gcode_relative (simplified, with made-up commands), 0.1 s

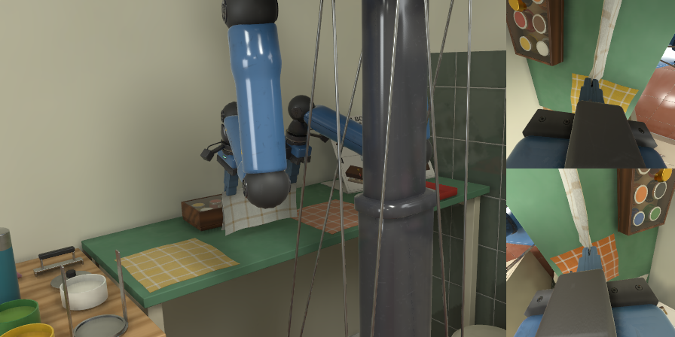R 351 -73 160, 30 -2 -95, 95 -5 30, 2. L 363 130 161, 29 -2 -96, -96 5 -29, 2. Base. Camera -848 817 537, 82 -52 -22, -54 -84 -6

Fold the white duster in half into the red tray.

T1 G91 G1 X0.0 Y0.0 Z0.0 A0.0 B0.0 C0.0 S0.0
T2 G91 G1 X0.0 Y0.0 Z0.0 A0.0 B0.0 C0.0 S0.0
